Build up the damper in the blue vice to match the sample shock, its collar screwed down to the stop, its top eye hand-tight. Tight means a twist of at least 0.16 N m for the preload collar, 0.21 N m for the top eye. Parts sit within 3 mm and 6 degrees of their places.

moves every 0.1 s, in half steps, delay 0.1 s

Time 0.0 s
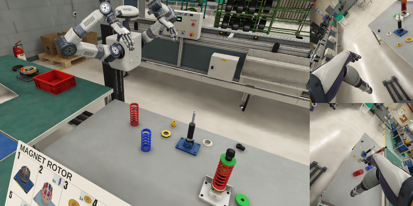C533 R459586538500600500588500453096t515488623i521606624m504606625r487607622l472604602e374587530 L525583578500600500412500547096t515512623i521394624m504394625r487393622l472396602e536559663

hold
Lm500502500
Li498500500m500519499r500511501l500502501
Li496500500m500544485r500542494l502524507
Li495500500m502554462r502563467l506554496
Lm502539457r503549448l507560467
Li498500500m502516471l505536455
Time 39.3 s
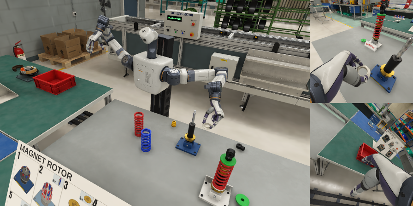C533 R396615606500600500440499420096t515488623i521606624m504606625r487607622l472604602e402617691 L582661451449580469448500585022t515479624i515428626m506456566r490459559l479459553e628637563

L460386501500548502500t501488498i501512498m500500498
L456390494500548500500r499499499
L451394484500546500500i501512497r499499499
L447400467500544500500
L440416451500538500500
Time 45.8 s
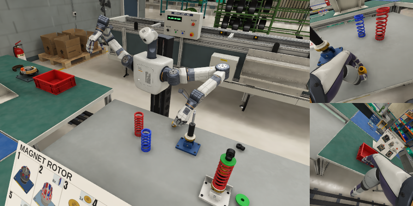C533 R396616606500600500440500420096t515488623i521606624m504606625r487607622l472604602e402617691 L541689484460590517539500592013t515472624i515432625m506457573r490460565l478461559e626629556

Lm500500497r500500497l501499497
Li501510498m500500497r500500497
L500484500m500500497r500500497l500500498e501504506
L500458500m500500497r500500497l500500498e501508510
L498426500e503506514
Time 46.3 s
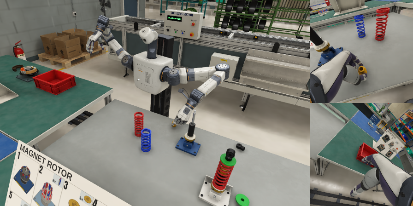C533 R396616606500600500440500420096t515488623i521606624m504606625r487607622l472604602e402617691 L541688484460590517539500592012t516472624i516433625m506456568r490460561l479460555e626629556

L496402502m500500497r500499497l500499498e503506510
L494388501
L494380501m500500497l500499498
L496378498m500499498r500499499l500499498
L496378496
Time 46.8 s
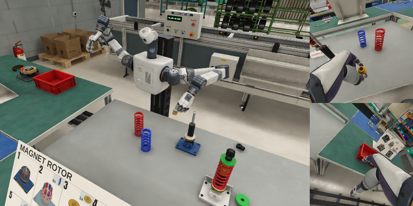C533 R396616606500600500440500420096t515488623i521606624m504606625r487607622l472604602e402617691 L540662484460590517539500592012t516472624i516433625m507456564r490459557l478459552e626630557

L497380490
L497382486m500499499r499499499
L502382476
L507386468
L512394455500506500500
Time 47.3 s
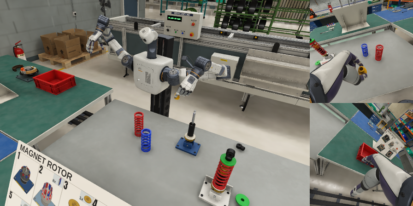C533 R396616606499600500440500420096t515488623i521606624m504606625r487607622l472604602e402617691 L540633480460590517539500592013t516472624i516433625m506455563r490458556l478458551e624628546

L517406441500516500500
L522424430500526500500e460486406
L526452426502532500500e460478426
L528470428500536502500e462460451
L528482426500538502500e459448462
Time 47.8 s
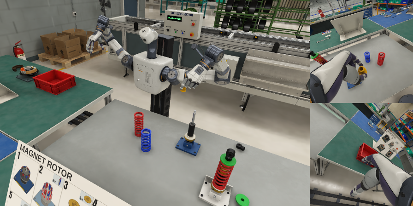C533 R396616606499600500440500420096t515488623i521606624m504606625r487607622l472604602e402617691 L545614465464590525555499584013t516472624i516433625m506455563r490458556l478458551e616624525

L533494423500538500500
L533508419500538500500
L535524415498538500500
L538538411498536500500
L533550425500526500500
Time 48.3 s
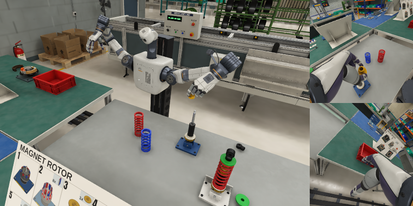C533 R396615606499600500440499420096t515488623i521606624m504606625r487607622l472604602e402617691 L553615447473590535579500562013t516472624i516433625m506455563r490458556l478458551e603611514

L523554448500514500500
L512544475
L507522493
hold
hold
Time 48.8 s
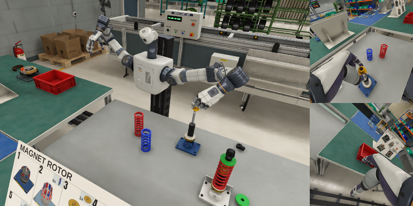C533 R396615606499600500440499420096t515488623i521606624m504606625r487607622l472604602e402617691 L558624437476590537584500554013t516472624i516433625m506455563r490458556l478458551e595611505

hold
L498508500498500500500
L496518500
L496524500
L498526500
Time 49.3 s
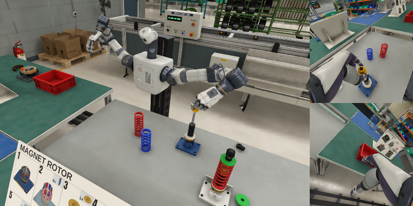C533 R396615606500600500440500420096t515488623i521606624m504606625r487607622l472604602e402617691 L557626437476590536584500554013t516472624i516433625m506455563r490458556l478458551e596612506

L500528500
L500532500
L500544500
L500560500
L500566500
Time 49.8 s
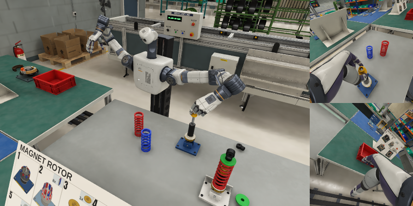C533 R396616606500600500440500420096t515488623i521606624m504606625r487607622l472604602e402617691 L557635437476590536584500554013t516472624i516433625m506455563r490458556l478458551e600617506

L500562500
L500546500
L500530500t501492498i501508498
L500516500t500497499i500503499
L500508500t500501500i500499500
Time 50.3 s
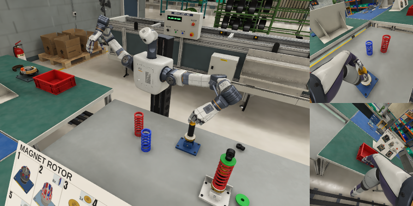C533 R396615606500600500440500420096t515488623i521606624m504606625r487607622l472604602e402617691 L557647437476590536584500554013t516472624i516433625m506455563r490458556l478458551e604626507

Lt500503500i500497500
Lt500505500i500495500
Lt499512500i500489500m500501505r500500503l500502504
Lt500509500i500492500m500502507r500501504l500501503
Lt500505500i500496500m500502507r500502507l501502505
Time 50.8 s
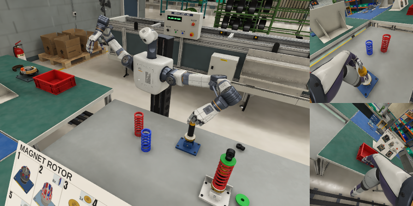C533 R396616606500600500440500420096t515488623i521606624m504606625r487607622l472604602e402617691 L557648437476590536584500554027t515481624i515424625m506456566r490458558l478460553e604627507

Lt500501500m500500506l501500503
L500486498t500508500i500492500m500500504r500499503l500500503
L502460496m500500503r500500502l500500502
L492432499r500500502
L467416511l501500501e476440502
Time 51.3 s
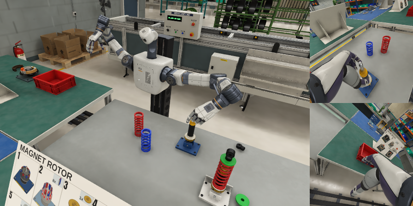C533 R396615606500600500440500420096t515488623i521606624m504606625r487607622l472604602e402617691 L557643437476590536584500554039t515490624i515415625m506457574r490459564l478460558e603624507

L438422525l501500501
L412444539
L398470545r500501501l500501501
L392490547
L390504547
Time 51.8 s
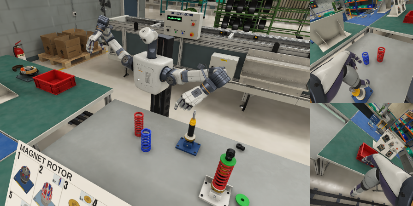C533 R396616606500600500440500420096t515488623i521606624m504606625r487607622l472604602e402617691 L542629443477590536584500554041t516492624i515414625m506457574r490459566l479461559e600614509

L388514546
L388522544e490480501
L388528542e482474498
L390536539e474472494
L391542535e469484483
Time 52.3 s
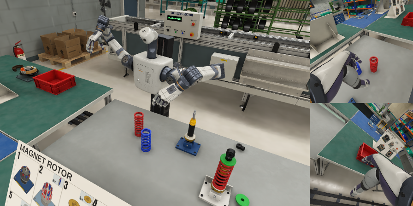C533 R396616606499600500440500420096t515488623i521606624m504606625r487607622l472604602e402617691 L512633456477590536584500554041t516492624i515414625m506457574r490460566l478461560e598610509

L395552529e466492473
L402560524
L420562515
L447560505
L474546500
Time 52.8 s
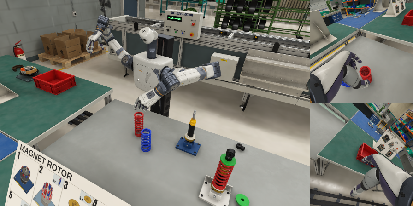C533 R396616606500600500440500420096t515488623i521606624m504606625r487607622l472604602e402617691 L489646462477590537584500554041t516492624i515414625m506457574r490460566l478461560e589606504

L490524499
L498508500
hold
hold
L498518498
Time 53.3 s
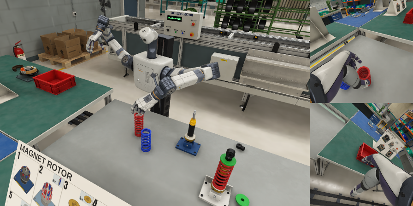C533 R396615606500600500440500420096t515488623i521606624m504606625r487607622l472604602e402617691 L487651462476590536584500554041t516492624i515414625m506457574r490460566l478461560e587607502

L496536496t500495500i500506500
L496546496
L498540496i500505500
L500526500t500497500i500505500
L500512500t500497500i500505500
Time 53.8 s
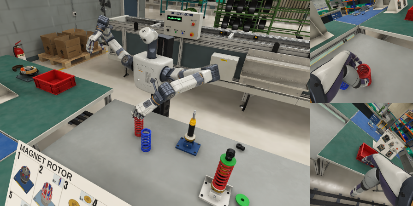C533 R396615606500600500440500420096t515488623i521606624m504606625r487607622l472604602e402617691 L486659461476590536584500554034t515487624i515420625m506457574r490460566l478461560e587609500

Lt500497500i500501500
Lt500497500i500504500r500500499
Lt500490499i501510499m500500498r500500497l501499498
Lt501484498i502517498m500500497
Lt501483498i502517497m500500497r500500497l501500497
Lt501482497i501518496m500500497r500500497l501500498
Lm500500497r500500497l500500498
L504488500i501518497m500500497r500500497l500500498
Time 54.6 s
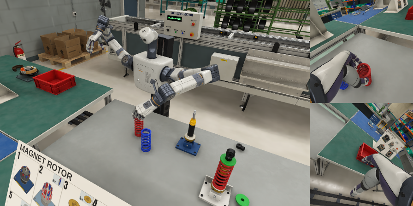C533 R396616606500600500440500420096t515488623i521606624m504606625r487607622l472604602e402617691 L486659461476590536584500554030t516485624i516423625m506457570r490460562l479461556e587609500

L510464497m500500497r500500497l500500498
L523434492
L537410487m500500497r500499497l500499498
L552398484
L560394481500498500500e514484523
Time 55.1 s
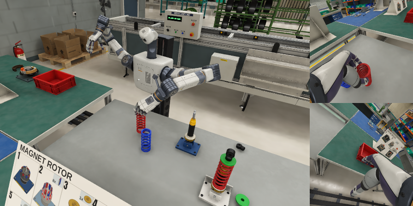C533 R396616606500600500440500420096t515488623i521606624m504606625r487607622l472604602e402617691 L490650460476590536584500554030t515485624i515423625m507457566r490460558l479460553e589608502

L564396479502492500500m500499498r500499499l500499499e514482525
L566400480502482500500e518480530
L568404480500474500500e521480534
L572406480500466498500m500499499r500498499l500499499
L574408480500460498500
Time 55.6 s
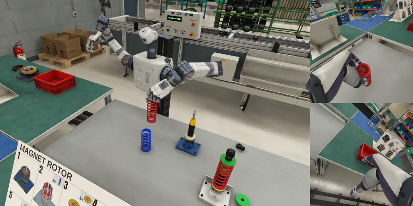C533 R396615606500600500440500420096t515488623i521606624m504606625r487607622l472604602e402617691 L506625455472590534578500563030t515485624i515423625m507456563r490459557l478459552e594605509

L576410478500456500500
L578412479500454500500
L580416477500452500500
L584420475500452498500
L587422473498454498500
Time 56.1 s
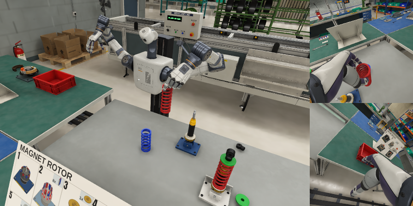C533 R396615606500600500440500420096t515488623i521606624m504606625r487607622l472604602e402617691 L524604449461590522550500587031t515485624i515423625m506455562r490457556l478458551e598599518

L591430474498458498500
L595438472500460498500e490470527
L599458470500466500500e494480518
L599482468500474500500e501496508
L583512473500484498500
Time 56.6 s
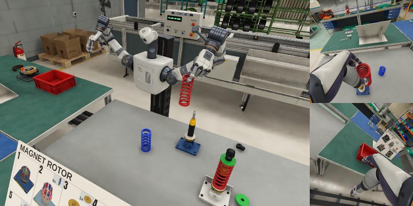C533 R396615606500600500440500420096t515488623i521606624m504606625r487607622l472604602e402617691 L546589441456590507517500599031t515485624i515423625m506455562r490457556l478458551e597592525

L550534482
L521534492
L504520500
hold
hold
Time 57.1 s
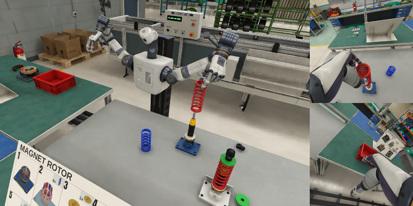C533 R396615605500600500440500420096t515488623i521606624m504606625r487607622l472604602e402617691 L558594437456590504510500600031t515485624i515423625m506455562r490457556l478458551e601597525

hold
L500520498
L500546498
L498574498
L498588496502500500500e538552503
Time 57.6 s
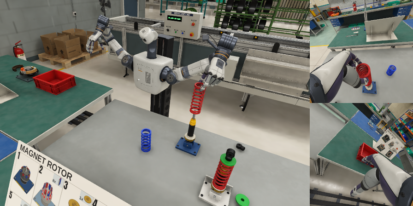C533 R396616606500600500440500420096t515488623i521606624m504606625r487607622l472604602e402617691 L558598437457590504510500600031t515485624i515423625m506455562r490457556l478458551e603599525

L499598494504500500500e534554501
L499600494504500500500e532556499
L498598496504500500500e528556498
L498592496504500498500e524550502
L500578498e516538499
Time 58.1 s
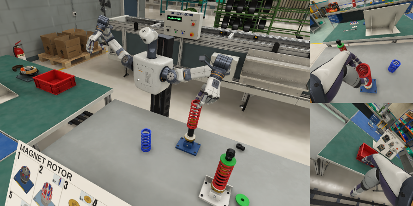C533 R396615606500600500440500420096t515488623i521606624m504606625r487607622l472604602e402617691 L558622435456590507510497599031t515485624i515423625m506455562r490457556l478458551e612613525

L498556498502500500500e512526501
L500528500502500500500
hold
hold
L500498502
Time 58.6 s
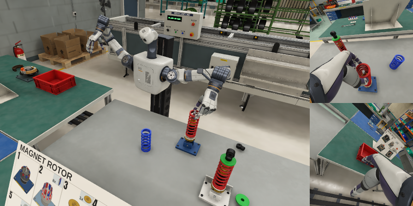C533 R396615606500600500440500420096t515488623i521606624m504606625r487607622l472604602e402617691 L557635435457590509510495599031t515485624i515423625m506455562r490457556l478458551e615619526

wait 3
L500498502498500500500
L500500502
L500504502
L500504504
L499506506498500500500
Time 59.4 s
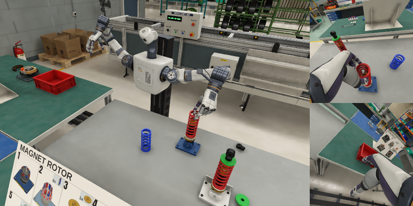C533 R396615606500600500440500420096t515488623i521606624m504606625r487607622l472604602e402617691 L557635435457590508510496599031t515485624i515423625m506455562r490457556l478458551e615619526

L501506508496500502500
L501504510492500501500
L501504510
L501502508494500499500
L500502504
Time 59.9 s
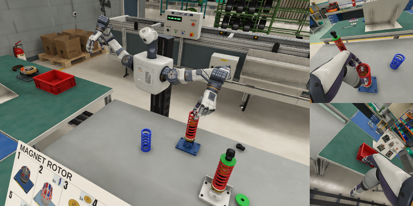C533 R396615606500600500440500420096t515488623i521606624m504606625r487607622l472604602e402617691 L557637437456590504510500600031t515485624i515423625m506455562r490457556l478458551e617620530

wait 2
L500504500t500491499i501509499
Lt499500500i500501500
Lt500502500i500498500
L502500498t500504500i500496500
L521490494t500508500i500492500m500501503r500501502l500501501
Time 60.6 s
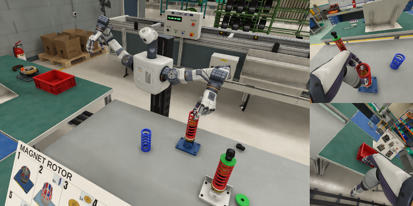C533 R396616606500600500440500420096t515488623i521606624m504606625r487607622l472604602e402617691 L557638437457590503510502600034t515487624i515421626m506455562r490457556l478458551e617620531

L545480486i500492500m500501506r500503503l501503503
L567482466498500496500t500503500i500496500r500502506l501502506
L579492443497502490500m500500506r500501504l500500504
L579504423494502481500m500500506l500500503e476510448
L576514414490504475500r500500502l500500502e469504441
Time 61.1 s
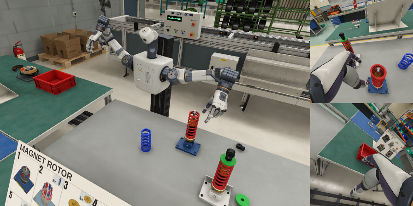C533 R396615606500600500440499420096t515488623i521606624m504606625r487607622l472604602e402617691 L571635429460592502511502599043t515493624i515413626m506456570r490460561l478460556e616622527

L570524414487504467500m500500503e466494447
L566530415485504463500r500500502l500500502e464486451
L560536413483504460500r500500502e462480457
L556540412482504458500r500500502l501500501
L554546412480502458500r500500502
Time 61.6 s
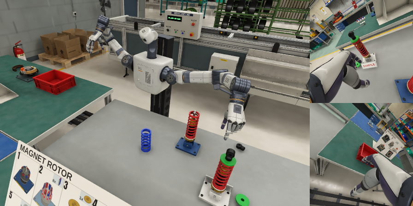C533 R396616606500600500440499420096t515488623i521606624m504606625r487607622l472604602e402617691 L588642408487599493516509598043t515493624i515413626m506456574r490460564l478460559e608620514

L554552414478502456500l501501501
L549560416478502458500
L545566418477502460500
L543574421479500462500
L538580427481500466500
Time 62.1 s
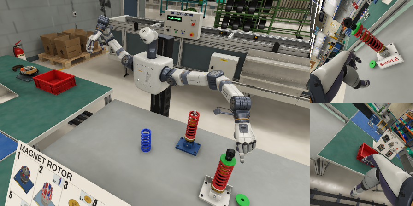C533 R396615606499600500440499420096t515488623i521606624m504606625r487607622l472604602e402617691 L602656387520595477523519596043t515493624i515413626m506456574r490460566l479461560e599621504

L533586439482500470500
L527590448486500477500
L517580465489498485500
L508564481
L503534492
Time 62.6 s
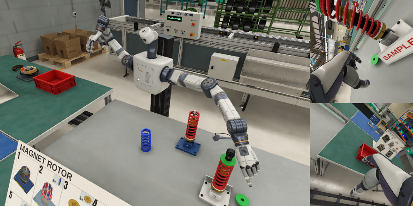C533 R396615606500600500440500420096t515488623i521606624m504606625r487607622l472604602e402617691 L610676375538586467526524594043t515493624i515413626m506456574r490460566l479461560e590629494

hold
hold
L498502500
hold
Lt505498501i501497499m500500501
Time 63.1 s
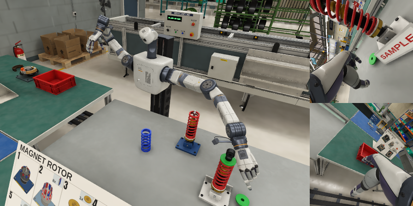C533 R396616606500600500440500420096t515488623i521606624m504606625r487607622l472604602e402617691 L610679374538586467526525593043t515493624i515413626m506456574r490460566l479461560e589631493

Lt527484500i502482497m499501515r500501505l500500501
Lt549460488i506462487m497471546r498491534l499500515
Lt549438470i508454477m497418543r494449553l492479539
Lt521429456i509466477m499400511r493405529l481436535
Lt492442460i506483485m501429483r495414498l482423509
